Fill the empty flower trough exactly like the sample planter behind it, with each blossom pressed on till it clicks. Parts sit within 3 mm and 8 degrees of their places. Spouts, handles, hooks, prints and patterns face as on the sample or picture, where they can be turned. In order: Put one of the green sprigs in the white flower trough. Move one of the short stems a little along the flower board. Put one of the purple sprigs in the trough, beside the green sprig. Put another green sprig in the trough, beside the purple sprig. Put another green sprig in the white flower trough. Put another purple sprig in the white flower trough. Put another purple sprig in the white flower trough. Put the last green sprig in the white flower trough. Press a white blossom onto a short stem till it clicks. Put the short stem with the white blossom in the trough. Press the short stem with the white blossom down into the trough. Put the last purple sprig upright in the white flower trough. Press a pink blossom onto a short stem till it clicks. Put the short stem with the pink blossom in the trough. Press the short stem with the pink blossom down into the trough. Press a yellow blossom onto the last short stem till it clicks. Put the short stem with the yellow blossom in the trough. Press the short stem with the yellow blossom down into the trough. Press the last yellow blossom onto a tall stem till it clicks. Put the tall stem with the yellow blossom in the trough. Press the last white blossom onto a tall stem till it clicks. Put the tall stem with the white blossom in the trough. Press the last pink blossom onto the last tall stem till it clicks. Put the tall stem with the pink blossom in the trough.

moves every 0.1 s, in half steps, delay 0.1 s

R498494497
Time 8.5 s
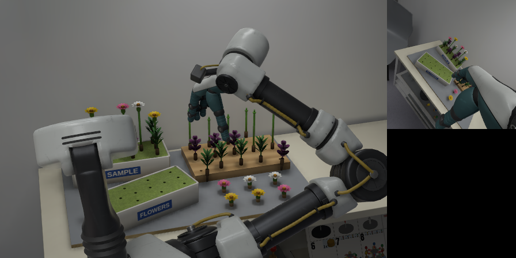C527 R506654562500600500442500582096t515488623i521606624m504606625r487607622l472604602e575655509

hold
R496494498i501500500r500489501l500498501
Ri502500500m501500500r500458494l502476507
Rm502500500r502436467l506446496
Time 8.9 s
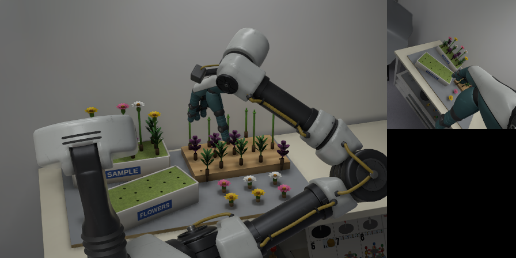C527 R506654562500600500442500582096t515488623i522605624m504606625r487600622l472603603e575655509

Rm502500500r503448447l507438468
Ri501500500r502476456l504462454
Rl502488462
Rl500500484
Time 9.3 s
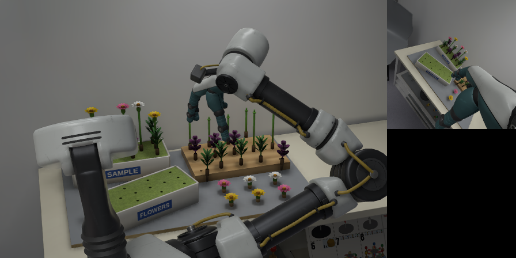C527 R506654562500600500442500582096t515488623i523605624m506606625r490539572l478538570e575654509

Rr500501495l501500494
R498490497r500500498e500504507
R499480496r500500498e501492504
R499468496r500500498e504478499
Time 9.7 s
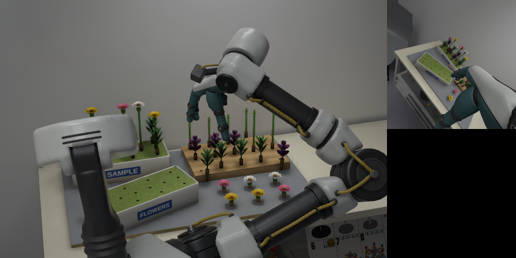C527 R506654562500600500442500582096t515488623i524605624m506606625r490540568l479539560e575654509

R498456494503500500500r500500498e505462496
R498448494e506438481
R498438497e504408455
R496440498e503412463
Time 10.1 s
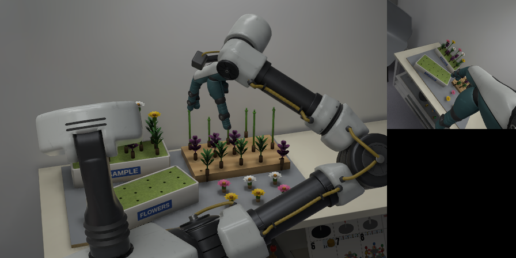C527 R506645561499600501442499582096t515488623i524605624m506606625r490540566l479539559e576645505

R496444498e503430480
R494450499e504446495
R497452500e503450498
R497452500e504448495
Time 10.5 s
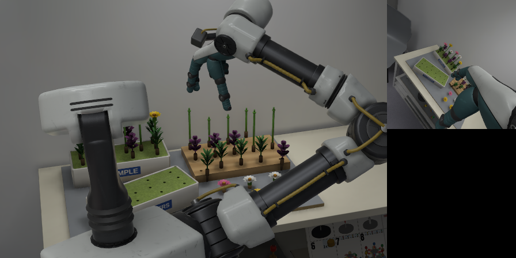C527 R506635561499600501442499582096t515488623i524605624m506606625r490540566l479539559e576626497

R497454500e502450496
R494456499e503456500
R494454499e503454500
R496452501e503450498
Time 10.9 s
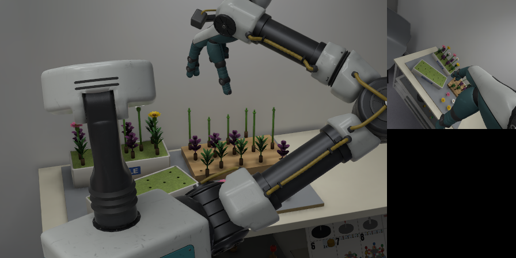C527 R506626561499600501442499582096t515488623i524605624m506606625r490540566l479539559e576614494

R496452501e502446496
R494454499e500450497
R494458499e502460503
R496460501500500500500e504462505
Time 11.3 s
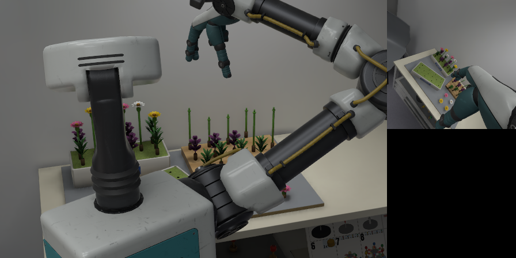C527 R506617561499600501442499582096t515488623i524605624m506606625r490540566l479539559e576602492

R496456501e501456502
R496456501e502456503
R496456501e502456503
R494460502e502462506
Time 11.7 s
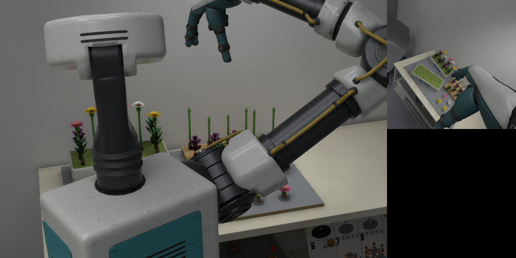C527 R506609561500600501442499582096t515488623i524605624m506606625r490540566l479539559e576591490

R494464502500500500500e505470511
R496472501e513492525
R496484501499500498500e509504523
Re505506514
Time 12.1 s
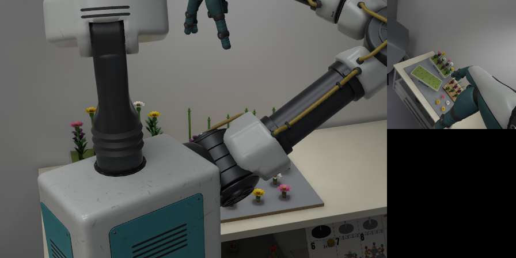C527 R506603561500600500442499582096t515488623i524605624m506606625r490540566l479539559e577584491

hold
hold
hold
hold
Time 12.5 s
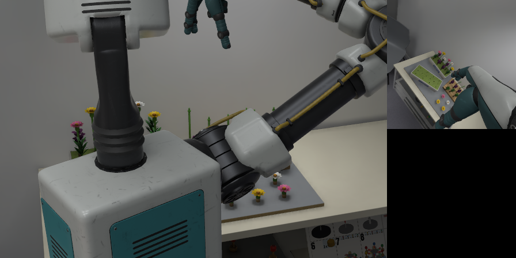C527 R506603561500600500442500582096t515488623i524605624m506606625r490540566l479539559e577583492

hold
R496496501 B500497501
B499493504
B498488507
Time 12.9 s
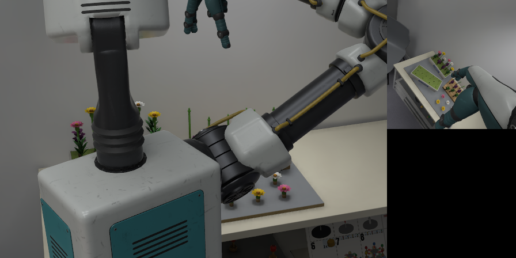C527 R506603562500600500442500581096t515488623i524605624m506606625r490540566l479539559e577583493

B497483509
B496479511
B496475513
B495471515
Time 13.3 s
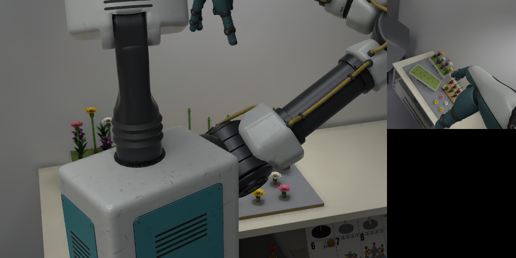C527 R510603567500600500440500580096t515488623i524605624m506606625r490540566l479539559e582584499

B495467517
B494464519
B494461521
B494460522
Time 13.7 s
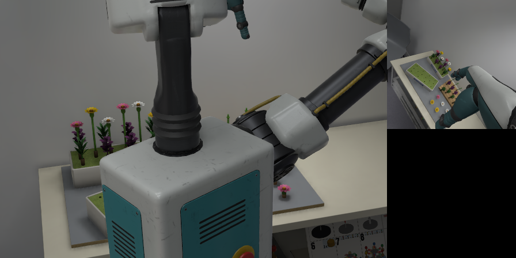C527 R516603575500600500435500576096t515488623i524605624m506606625r490540566l479539559e592584510

B494457523
B493456523
B493456523
B493456524
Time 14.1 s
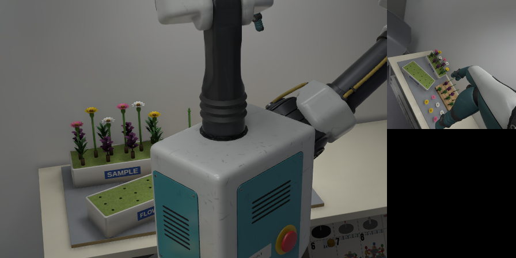C527 R523603586500600500430500572096t515488623i524605624m506606625r490540566l479539559e603583527

B493455524
B493456523
B493458522
B494460521
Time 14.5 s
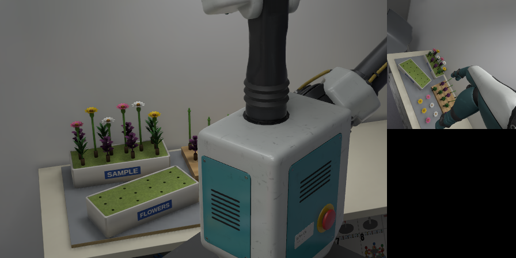C527 R530603598500600500425500566096t515488623i524605624m506606625r490540566l479539559e614583545

B494462520
B495465519
B495468517
B495472515
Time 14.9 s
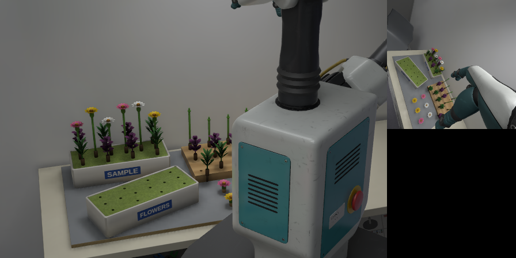C527 R535603609500600500421500562096t515488623i524605624m506606625r490540566l479539559e622583560

B496476513
B497480511
B497484508
B498489505
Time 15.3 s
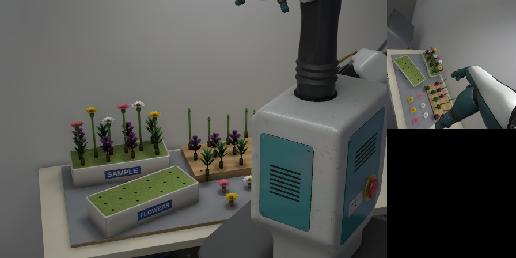C527 R538603615500600500419500559096t515488623i524605624m506606625r490540566l479539559e627582571

B499494503
hold
hold
hold
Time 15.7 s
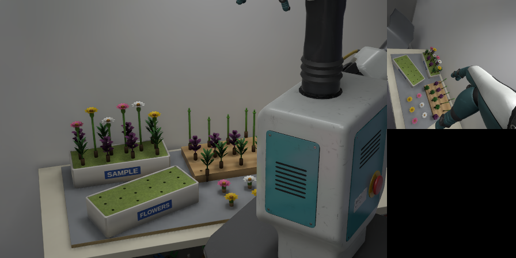C527 R539603617500600500419500558096t515488623i524605624m506606625r490540566l479539559e628582574

hold
hold
hold
hold
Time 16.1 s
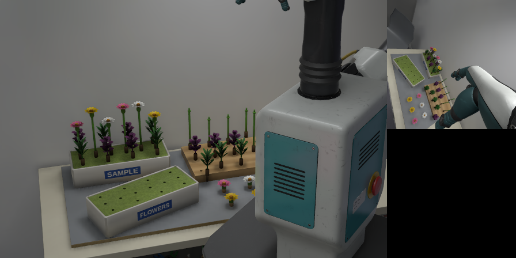C527 R538603617500600500419500558096t515488623i524605624m506606625r490540566l479539559e628583575

hold
hold
R494496499
R496500505500496500500
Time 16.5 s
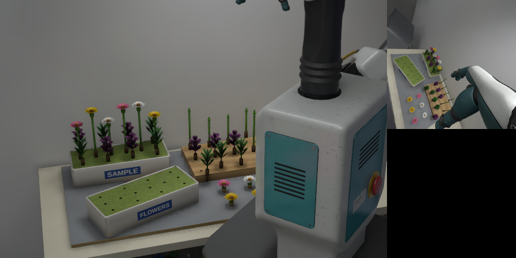C527 R538603617500600500419500558096t515488623i524605624m506606625r490540566l479539559e628583575

R498504511500490497500
R500508517500484497500
R502514523501480494500
R501520529501474494500
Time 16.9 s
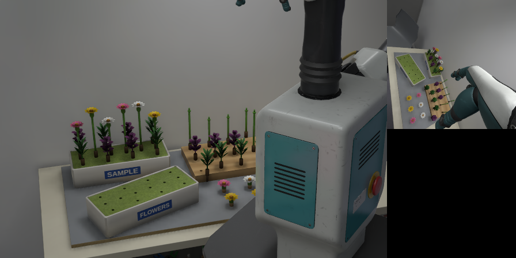C527 R539605620501600500414501552096t515488623i524605624m506606625r490540566l479539559e628586578

R500528534501470494500
R500536537501464494500
R498546538500460493500
R495554541500458493500
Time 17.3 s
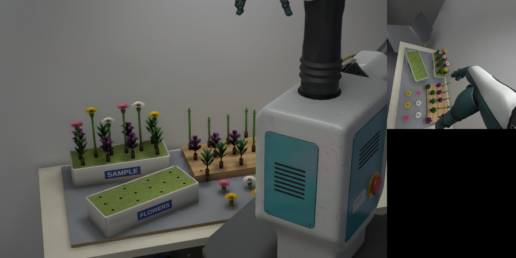C527 R540612627505600501405504531096t515488623i524605624m506606625r490540566l479539559e625599588

R493560538501456494500e461580548
R489566535500452497500e455592550
R485572531499450498500
R482576526497452500500
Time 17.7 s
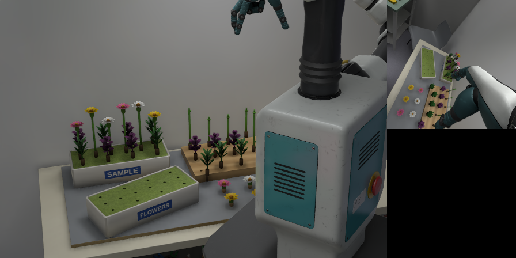C527 R539625635507600503400507499096t515488623i524605624m506606625r490540566l479539559e617614598

R480576520497454502500
R477574512497454502500
R478568507497458502500
R477562502496462505500
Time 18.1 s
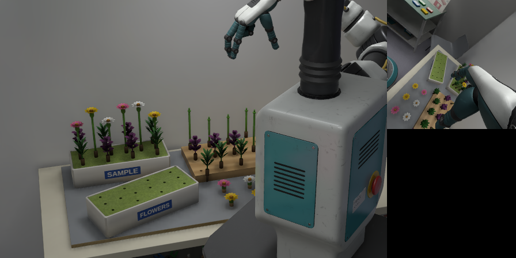C527 R535642639504600502406505466096t515488623i524605624m506606625r490540566l479539559e607630604

R479552498496468505500
R484542495498474504500
R488528494498482504500
R494516495500490503500
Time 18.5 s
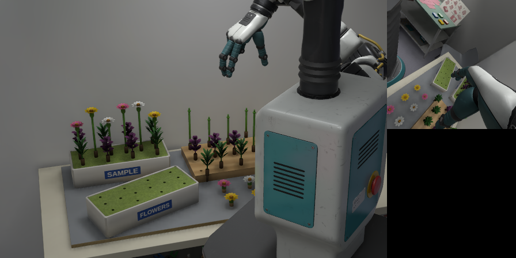C527 R531653639501600500416501447096t515488623i524605624m506606625r490540566l479539559e599641606

hold
hold
hold
R499496498
R499494498t500504501i500494501m500495500
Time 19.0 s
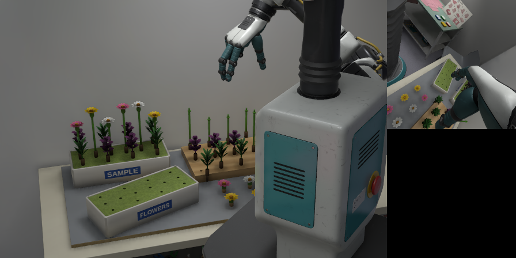C527 R530654639500600500417500444096t515488623i524605624m506606625r490540566l479539559e598642606

R501488502t500512501i500485501m500488500
R504484505t500511501i500486501m500488500
R509500513t500513500i500489500m500488500
R514522522500498500500t500510500i500496500m500489500
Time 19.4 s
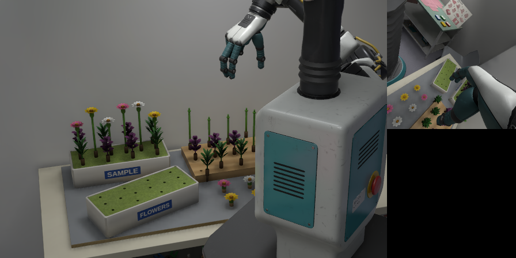C527 R531653640500600500417500444081t515498624i524592626m506596625r490540566l479539559e596642606

R521548532t500506500i500496500m500495500
R525566541t500502500i500501500m501500500
R530578545499498498500t500507500i500497500m500498500
R536586546t500502500i500498500
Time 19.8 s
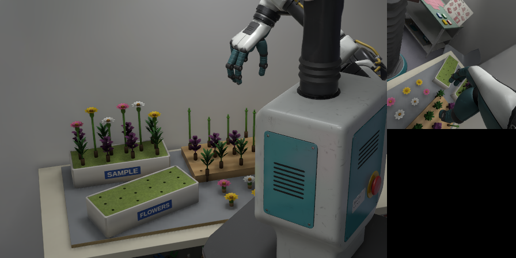C527 R535662647500600500417500444066t515506624i524587626m506588625r490540566l479539559e597644605

R542590541502498499500t500507500i500497500m500496500
R546592533502498499500t500498500i500499500m500499500
R553592525
R557590517502498499500
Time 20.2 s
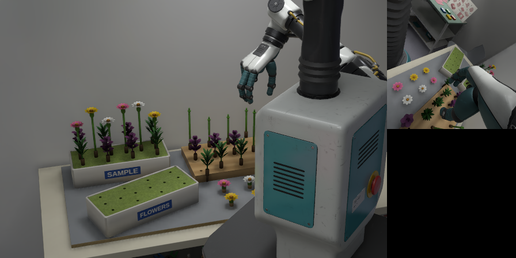C527 R543681656500600499418500442059t515511624i524585626m506585625r490540566l479539559e596649604

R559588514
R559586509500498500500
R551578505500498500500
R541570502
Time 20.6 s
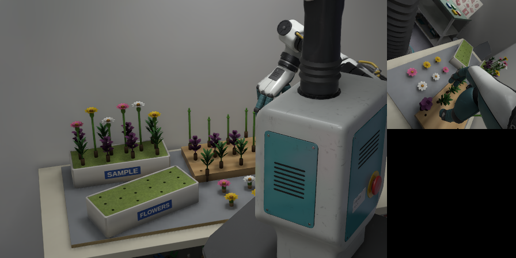C527 R555700660500600499419500441062t515508624i524585626m506585625r490540566l479539559e598652602

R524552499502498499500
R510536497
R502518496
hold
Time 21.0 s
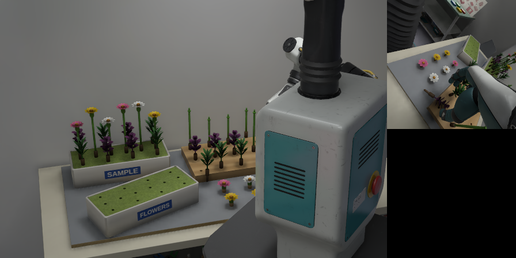C527 R561712661500600499420500440062t515508624i524585626m506585625r490540566l479539559e596656601

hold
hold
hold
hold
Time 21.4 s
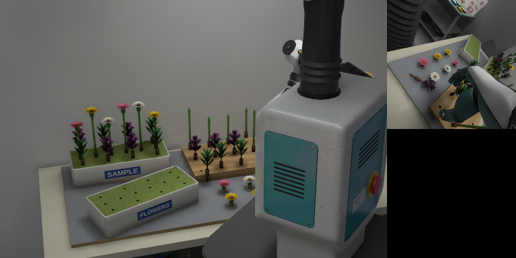C527 R561713661501600500420500440062t515508624i524585626m506585625r490540566l479539559e595657601

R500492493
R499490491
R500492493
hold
